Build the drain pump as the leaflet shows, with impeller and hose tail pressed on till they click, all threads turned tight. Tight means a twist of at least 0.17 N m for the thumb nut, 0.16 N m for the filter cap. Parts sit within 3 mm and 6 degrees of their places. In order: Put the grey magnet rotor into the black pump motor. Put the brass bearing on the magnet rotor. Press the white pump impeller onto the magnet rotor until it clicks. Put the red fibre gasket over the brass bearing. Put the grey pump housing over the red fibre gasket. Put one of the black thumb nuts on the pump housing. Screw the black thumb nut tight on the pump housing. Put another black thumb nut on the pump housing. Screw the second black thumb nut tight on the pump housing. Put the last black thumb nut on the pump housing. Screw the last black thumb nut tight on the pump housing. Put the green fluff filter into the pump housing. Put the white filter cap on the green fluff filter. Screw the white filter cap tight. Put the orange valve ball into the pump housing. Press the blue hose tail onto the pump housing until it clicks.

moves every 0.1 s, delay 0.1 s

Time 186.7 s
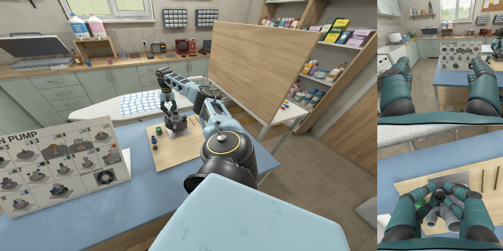C541 R470614412500600500596500527011t518486631i519514631m481515632r481487631e518563353 L391554180456507589590506544111t519566631i519434631m481434631r481566631e460611142 E435542

R491499492500424501500m500499499
R494499489500424501500
R496499488500424500500
R498499487500424500500
R500500488500428500500
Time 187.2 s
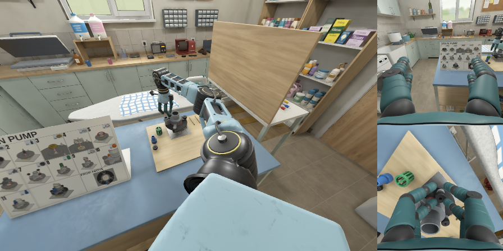C541 R466614409500600500522500598011t518486631i519514631m481514631r481486631e518563353 L391554180456507589590506544111t519566631i519434631m481434631r481566631e460611142 E435542

R501503491500448501500
R501505495500475501500
R501505501499513500500
R500503506499544500500
R501502510499564500500
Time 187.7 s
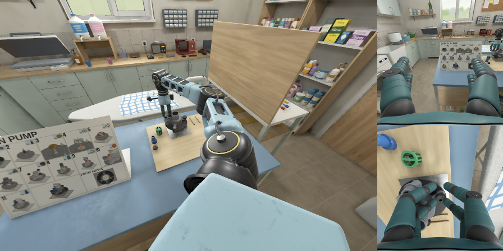C541 R466616407500600500478500598011t518486631i519514631m481514631r481486631e521563353 L391554180456507589590506544111t519566631i519434631m481434631r481566631e460612142 E435542

R503502511500573500500
R506502511500577500500
R508502510500578500500m500500501
R510502508500578500500
R512502506500578499500
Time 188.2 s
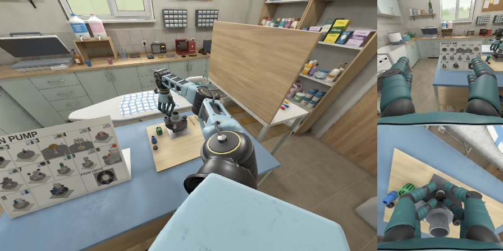C541 R467616412499600499572501570011t518486631i519514631m481514631r481486631e517563353 L391555180456507589590506544111t519566631i519434631m481434631r481566631e460612142 E435542

R513502503500578499500
R513501501500574499500
R510498499500553500500
R505496499500526500500m500501501
R499495499501488500500
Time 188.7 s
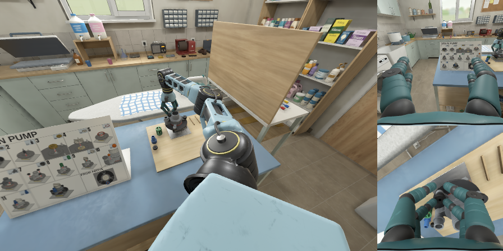C541 R472615413500600499598500482011t518486631i519514631m481513631r481486631e519563353 L391554180456507589590506544111t519566631i519434631m481434631r481566631e460611142 E435542

R493496499501457500500
R490498497500436500500
R489499495500428500500
R490499493500425501500
R491499491500424501500
